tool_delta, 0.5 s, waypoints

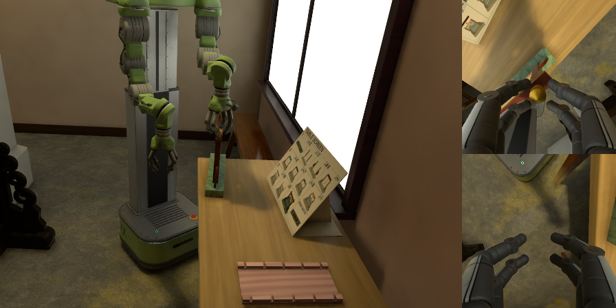R -221 741 1371, 0 100 0, 100 0 -5, 35, tips 18 -25 146, 18 25 147, -18 25 146, -18 -25 146. L -2 567 1394, 0 100 0, -72 0 -70, 24, tips 18 20 147, 18 -20 147, -18 -20 146, -18 20 146. Base. Camera 842, 4 43 90, 100 -8 0

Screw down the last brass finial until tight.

R500500500500500500499t500500500i500500500m500500500r500501500 L500499500500500379499t500500500i500500500m500500500r500500500 B500500500
